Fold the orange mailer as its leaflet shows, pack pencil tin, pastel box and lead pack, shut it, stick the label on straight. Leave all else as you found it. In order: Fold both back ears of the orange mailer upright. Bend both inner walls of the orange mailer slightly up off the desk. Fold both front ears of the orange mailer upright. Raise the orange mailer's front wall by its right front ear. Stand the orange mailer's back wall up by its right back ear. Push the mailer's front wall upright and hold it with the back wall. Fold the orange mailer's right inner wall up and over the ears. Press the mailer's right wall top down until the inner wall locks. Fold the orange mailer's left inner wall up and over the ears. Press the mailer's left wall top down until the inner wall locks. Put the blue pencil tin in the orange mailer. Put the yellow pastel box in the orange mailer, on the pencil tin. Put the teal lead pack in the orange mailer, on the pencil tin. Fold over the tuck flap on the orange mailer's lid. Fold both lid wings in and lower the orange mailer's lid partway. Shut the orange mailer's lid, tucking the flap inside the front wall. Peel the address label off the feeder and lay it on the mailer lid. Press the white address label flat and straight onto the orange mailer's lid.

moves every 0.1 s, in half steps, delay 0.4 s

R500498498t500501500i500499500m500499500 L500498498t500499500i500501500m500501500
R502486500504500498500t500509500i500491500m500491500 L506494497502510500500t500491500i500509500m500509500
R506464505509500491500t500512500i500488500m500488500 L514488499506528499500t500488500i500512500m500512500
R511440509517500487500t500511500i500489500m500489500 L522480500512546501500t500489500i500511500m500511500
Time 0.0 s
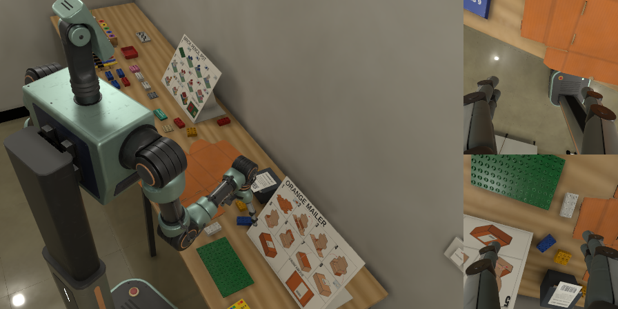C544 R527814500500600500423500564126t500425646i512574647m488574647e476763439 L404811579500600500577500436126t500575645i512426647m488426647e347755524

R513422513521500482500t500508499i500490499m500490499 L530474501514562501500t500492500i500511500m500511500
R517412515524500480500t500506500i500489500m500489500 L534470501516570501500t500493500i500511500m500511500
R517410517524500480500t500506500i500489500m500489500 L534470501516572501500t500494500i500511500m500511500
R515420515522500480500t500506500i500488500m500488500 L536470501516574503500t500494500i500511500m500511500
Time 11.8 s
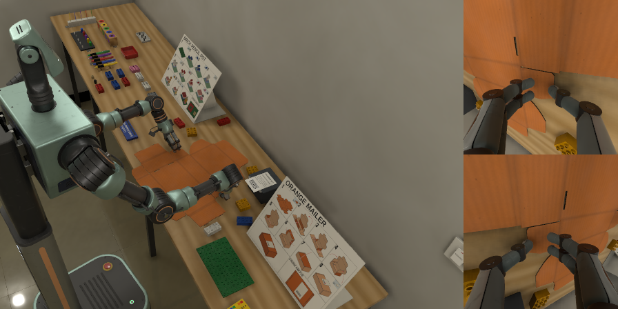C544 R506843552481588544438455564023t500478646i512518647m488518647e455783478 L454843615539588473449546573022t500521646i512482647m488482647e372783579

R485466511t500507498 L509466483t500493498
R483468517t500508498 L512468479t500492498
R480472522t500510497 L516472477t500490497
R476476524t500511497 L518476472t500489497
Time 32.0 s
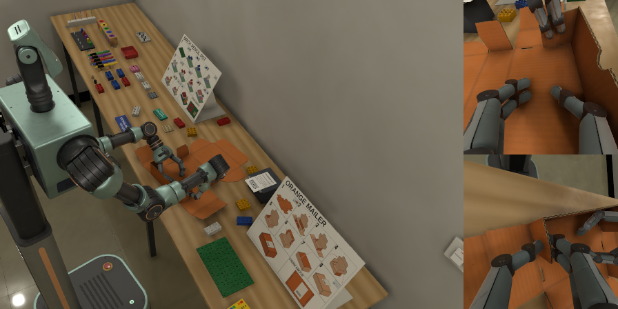C544 R476838542450585514453460579000t500497642i512509647m488512648e445786483 L460844571556566450424517437032t500525645i512475647m488477646e365793553

R498496500t500498500i500502500m500502500 Lm500487503
R502486504500500500500t500496500i500503499m500502499
R513470511502500496500t500495500i500504499m500503499
R524462520503500492500t500486501i500510499m500508499 Lm500486503
R535470529509498483500t500487502i500508500m500506499
R543484536512496477500t500490502i500505500 Lm500485503
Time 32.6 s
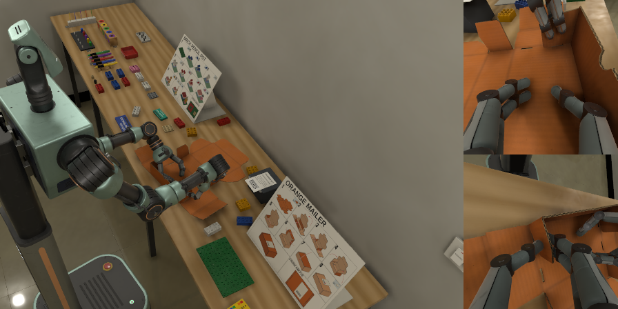C544 R475838542449585513454460579000t500495643i512511647m488514648e445786483 L460844571556566450424516437032t500525645i512475647m488477646e365793553

R548490540514496473500m500501500 Lt500516504
R548492540514496473500t500498501 Lm500485503
R548496540514496475500m500499500 Lm500484503
R548504540512498477500 Lt500516503
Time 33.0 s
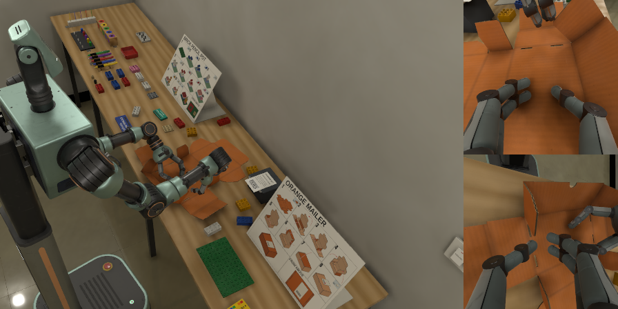C544 R480831546455588516450461577019t500484644i512519646m488520647e447784485 L460844571556566450424516437032t500525645i512475647m488477646e365793553

R543514536509498483500 Lm500492501
R537522529503498492500 Lm500495501
R530526526 Lm500496501
R528528524 Lm500498501
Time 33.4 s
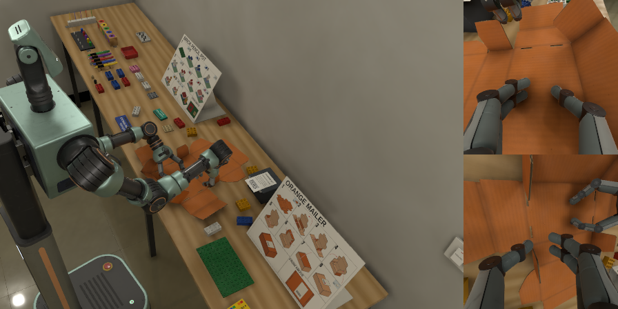C544 R491829555472593524440464572024t500479645i512520646m488521647e448782489 L460844571556566449424515437036t500525645i512475647m488469648e365793553

R524524520 Lm500499501
R519518514 Lm500500501
Lt500515502m500501500
R502502502 Lt500514502m500502500
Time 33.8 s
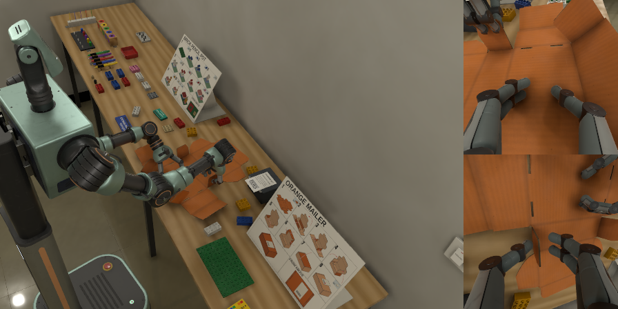C544 R499834562479594527437466569024t500479645i512520646m488520647e453777493 L460844571555566449424515437036t500525645i512475647m488468648e365792554

R500500500 Lm500503499
Lt500513503m500504500
Lm500505499
Lt500512503m500506499
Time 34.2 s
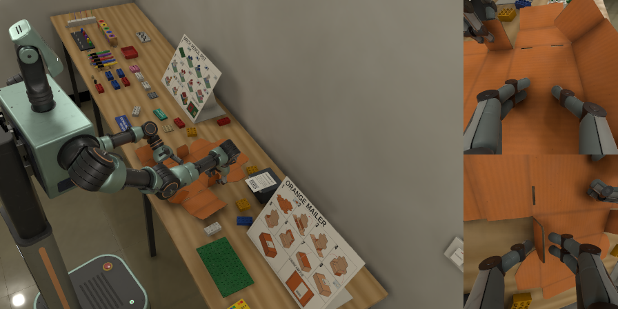C544 R503838565479594527437466569024t500479645i512520646m488520647e457772496 L460844571555566449424515437037t500526645i512475647m488469648e365792554

R502502502 Lm500507499
Lm500508499
Lt500511503m500509499
Lm500510498
Lm500511498
Lt500510503m500512498
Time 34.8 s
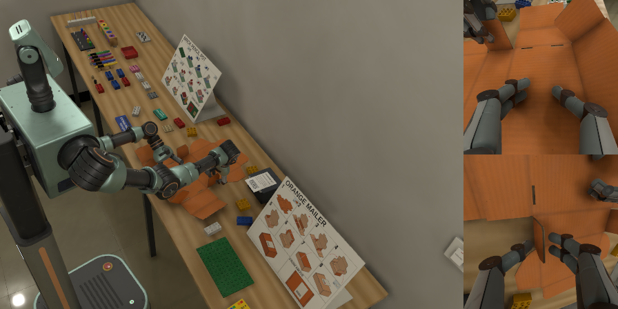C544 R503838566479594527437466569024t500479645i512520646m488520647e457772496 L460844571555566449424515437037t500526645i512475647m488470647e366792554

Rt500504500i500495500m500495500 Lm500512498
Lm500512498
R502500502t500504500m500495500 Lt500509503m500513497
Rt500504500i500495500m500495500
Rt500504500i500495500m500495500 Lm500512497
Rt500504500i500495500m500495500 Lt500509503m500511498
Rt500504500i500495500m500495500 Lm500510498
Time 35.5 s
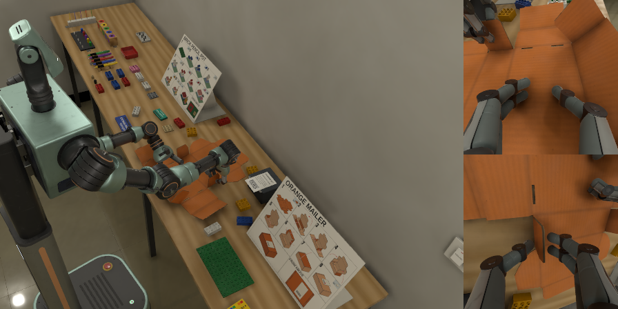C544 R503838566479594527437466569018t500482645i512517646m488517647e457772496 L460844571555566449424515437036t500526645i512475647m488472647e366792554

Rt500504500i500495500m500495500
Rt500504500i500495500m500495500 Lt500508502
Rt500505500i500495500m500495500
R498500498t500502499i500498499m500498499 Lm500508499
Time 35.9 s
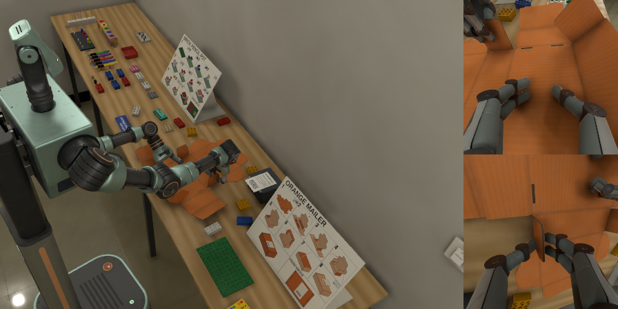C544 R503838566479594527437466569008t500486645i512512647m488512647e458771496 L460844571555566449424515437033t500526645i512475647m488476646e366792554

R496496496t500508496i500494497m500493497
R491492493504500496500t500515492i500489494m500489494
R485486487509500489500t500516492i500488494m500488494 Lm500507499
R479484484515500485500t500516492i500488494m500488494 Lt500507502
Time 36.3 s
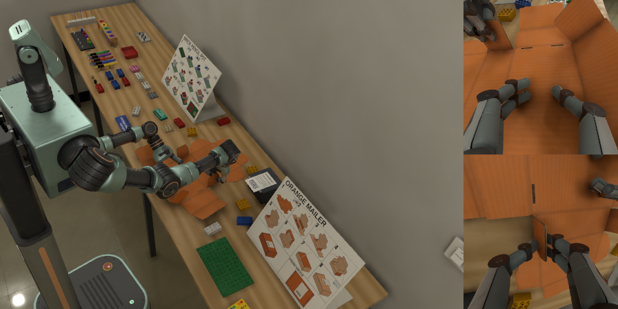C544 R503838566479594527437466569001t500489646i512507647m488507647e458771496 L460844571555566449424515437033t500526645i512475647m488476646e366792554

R474484478520500478500 Lm500506499
R470488474526500472500
R468490473528500470500i500489495 Lt500506502m500505500
R468496473524498472500
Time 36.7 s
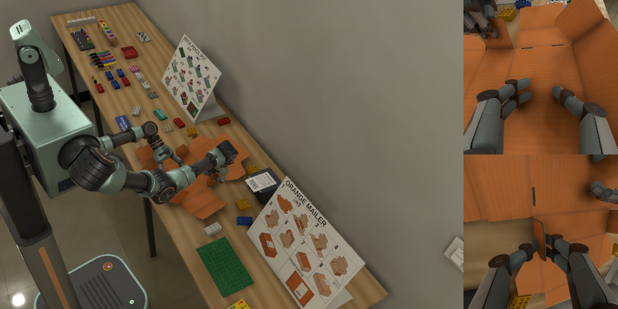C544 R502836564484594531435466568000t500491645i512506646m488506646e453777493 L460844571555566449424515437033t500526645i512475647m488477646e365792554

R468500475522498476500
R468504475518500480500 Lt500506502m500504500
R470508474511500489500 Lt500505502
R472514476507500493500 Lm500503500
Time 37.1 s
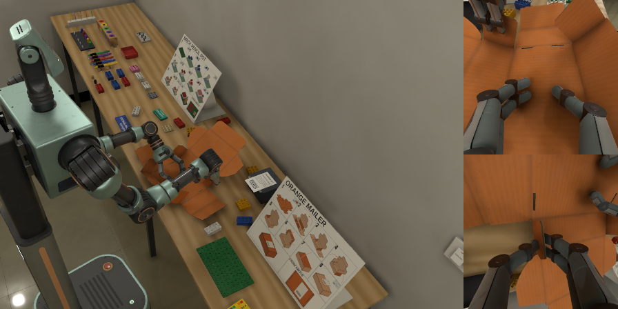C544 R497834560502588547429468563000t500490645i512506646m488506646e436790481 L460844571555566449424515437033t500526645i512475647m488477646e365792554

R476518480506500496500
R478520482504500496500
R481524484502500498500 Lm500503500
R483528485502500498500 Lm500502500
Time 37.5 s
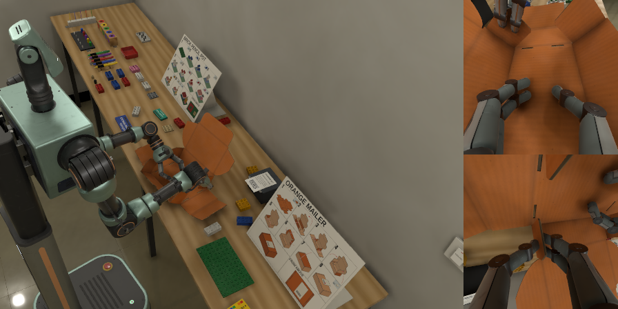C544 R491834555515580559424471558000t500490645i512505646m488506646e422795471 L460844571555566449424515437033t500526645i512475647m488477646e365792554

R487528489
R491524493i500488493m500487494
hold
Lt500506501
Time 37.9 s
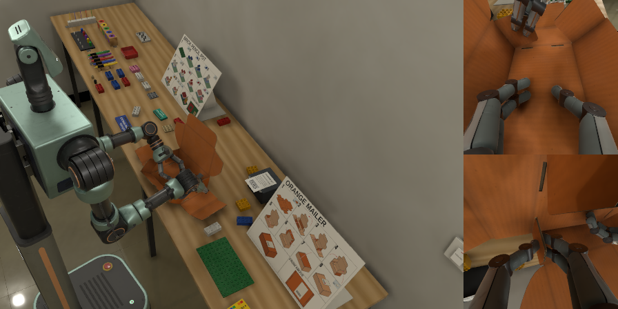C544 R487836552519576562423472557000t500491645i512506647m488506646e415796466 L460844571555566449424515437033t500526645i512475647m488476647e365792554

Lm500502500
hold
L490520497t500515501i500492500m500493500
Rt500513494i500486493m500486494 L488500499t500526500i500483500m500482500
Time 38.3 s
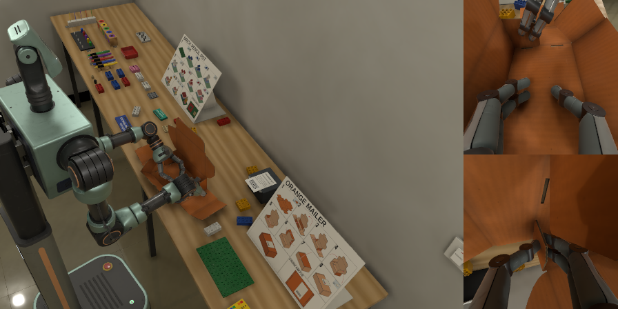C544 R486839550520575563422473557000t500492644i512507647m488507646e413796464 L460844571555566449424515437033t500525645i512475647m488476646e365792554

L486466501t500538499i500476500m500470500
L486428503t500545495i500473500m500469499
L483408509498500498500t500519499m500481500
L474412520492500497500t500500501m500492500
L459430538483502493500t500490502m500499500
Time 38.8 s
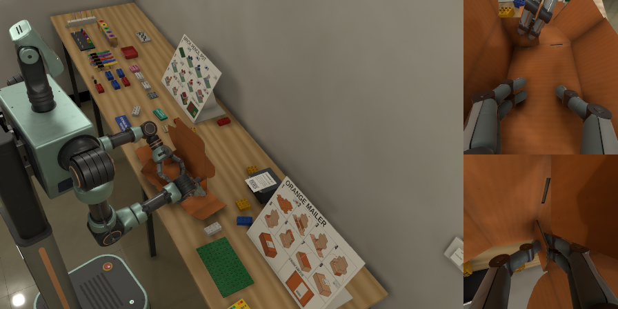C544 R486839550520575563423473557000t500493643i512507647m488508646e413796464 L459843571554567449424514437058t500540646i512465647m488465647e365793553

L446452555475502488500
Rt500511495i500485492m500484493 L435470566471502484500
L432486572471500484500
L436502570473500486500
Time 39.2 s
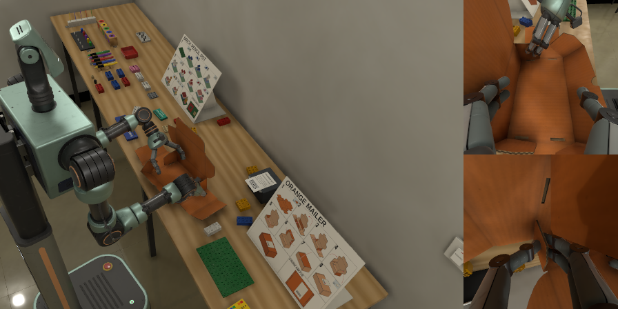C544 R486839550520575563423473557000t500493643i512507647m488508647e413796464 L454825574555565447424513436106t500565645i512443647m488441647e361794554

L440518571473502486500
L460542550475502488500
L487570515479500488500
L507578489485500489500
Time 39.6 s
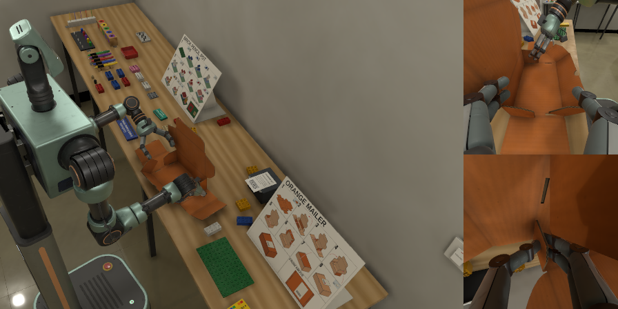C544 R486839550520575563423473557000t500493643i512507647m488507646e413796464 L440819588560547435424508435101t500560645i512442647m488442647e348793571

L514566481491500493500
L511542485496500496500
L503520492
hold
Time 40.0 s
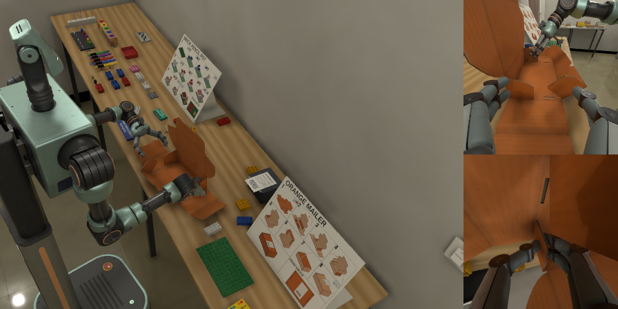C544 R486839550520575563423473557000t500493643i512507646m488507646e413796464 L434830596564528428424503435101t500560645i512442647m488442646e346789581

hold
L500500498
hold
hold
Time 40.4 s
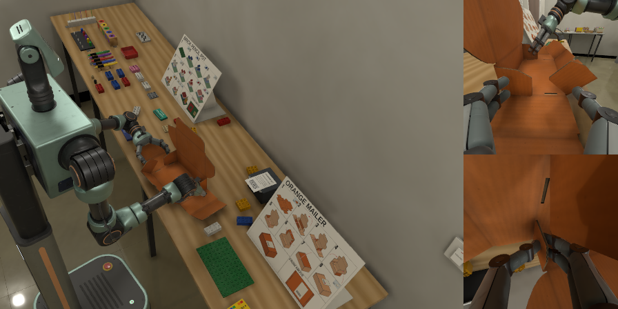C544 R486839550520575563423473557000t500493643i512507646m488507646e413796464 L436838594564524427424504435101t500560645i512442647m488442646e354787581

L502500498
hold
hold
Rt500510496i500484492
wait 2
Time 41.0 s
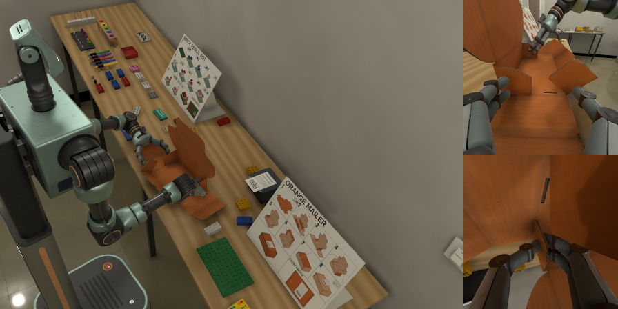C544 R486839550520575563423473557000t500493643i512507646m488507646e413796464 L436838594564524427425503435101t500560645i512442647m488442646e353787581

Lt500507499i500493499m500493499
Lt500521495i500478495m500478495
Lt500533488i500466488m500464488
Lt500534482i500467485m500464484
Lt500522486i500475486m500476486
Lt500512491
Lt500504496
Lt500502498
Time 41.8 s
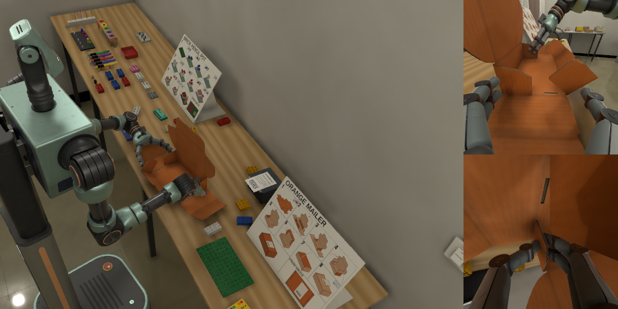C544 R486839550520575563423473557000t500493644i512507646m488507646e413796464 L436838594564524427425503435126t500579641i512422643m488422643e354787581

L502500498
L507506489
L516514481
L524520472
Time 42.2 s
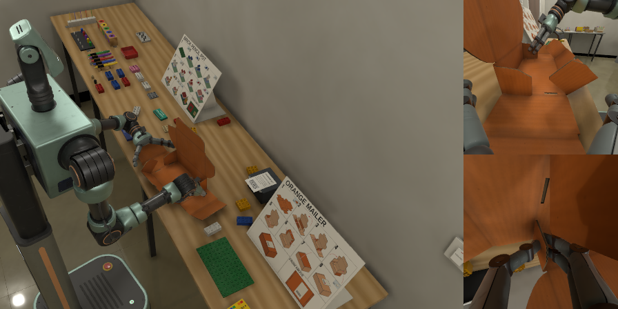C544 R486839550520575563423473557000t500493644i512507646m488507646e413796464 L436838594564524427425503435126t500602626i512397629m488398629e354787581

L529522463
L529516465
L526508470
L524500476
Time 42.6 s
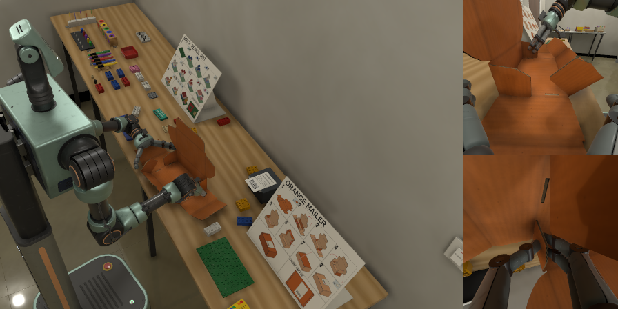C544 R486839550520575563423473557000t500493644i512507646m488507646e413796464 L438840591564524427425503434126t500602626i512397629m488398629e355787580

L524498476
Rt500510496i500482490 L525496484
L521492492
L516490501
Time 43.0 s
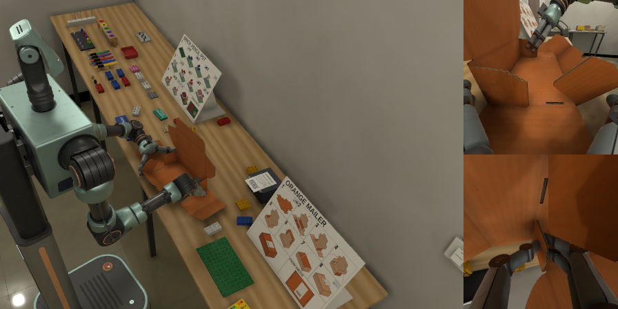C544 R486839550520575563423473557000t500492644i512507647m488506646e413796464 L444843585564524427425503434126t500602626i512397629m488398629e360788578

L510490505
hold
L502496500
Lt500499501
